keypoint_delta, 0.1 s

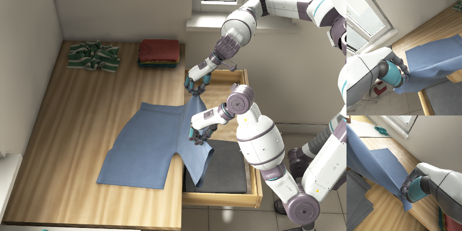R 118 1327 1355, -5 100 -3, -97 -5 -23, 0, tips 20 53 151, 29 67 154, 6 68 153. L 122 1235 1014, 2 100 0, 100 -2 6, 0, tips 24 -52 151, 34 -69 154, 6 -66 152. Base. Camera 1618, 1 74 67, 100 -1 0

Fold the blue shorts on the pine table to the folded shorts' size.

R468488504510500500509501502t505525488i500482492m501492497 L460488504507499499498500500t501476489i496520491m500506497 B500500500
